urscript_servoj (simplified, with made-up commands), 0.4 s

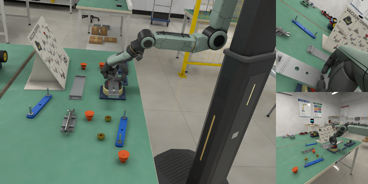R joints -70 -4 97 -16 -57 25, 275 442 887, 3 2 -100, 66 75 4, 8, tips 22 37 129, 23 76 131, 8 52 89, -13 49 79. Torso joints 823. Base. Camera -645 1004 1432, 69 -54 -48, -56 -82 11
servoj([-1.2170, -0.0669, 1.6988, -0.2775, -1.0006, 0.4371])
rq_move(236)
set_thumb([0.022, 0.037, 0.129])
set_index([0.023, 0.076, 0.131])
set_middle([0.008, 0.052, 0.089])
set_ring([-0.013, 0.049, 0.079])
set_torso([0.823])
set_base([0.000, 0.000, 0.0000])

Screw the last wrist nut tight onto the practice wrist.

servoj([-1.0704, -0.0605, 1.6883, 0.1303, -0.9479, -0.2015])
set_thumb([0.023, 0.037, 0.128])
